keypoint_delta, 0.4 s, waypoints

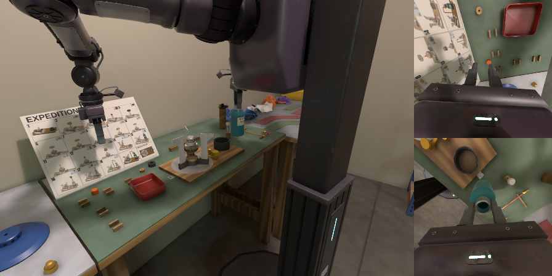R 139 228 1003, 0 100 0, -18 0 98, 35. L -372 253 673, 0 100 0, 52 0 -85, 22. Base. Camera 434, -1 36 93, 100 4 0

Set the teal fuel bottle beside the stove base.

R436482452511500513491500486 L500500500 B500500500
